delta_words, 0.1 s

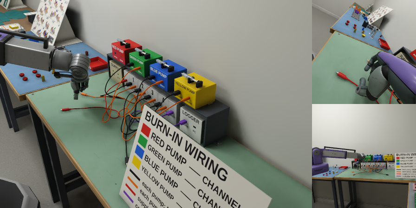R -358 665 1192, -13 99 -1, -22 -2 97, 7, tips 17 29 104, 18 67 105, 7 37 87, -8 32 78, -18 32 71. Base. Camera 1530, 0 51 86, 100 1 0

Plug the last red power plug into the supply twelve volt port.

R left 5 down 7 near 10 tipnear 2 ccw 8 tipleft 3 open 1t500500500i500499499m500500500r500500500l500500500
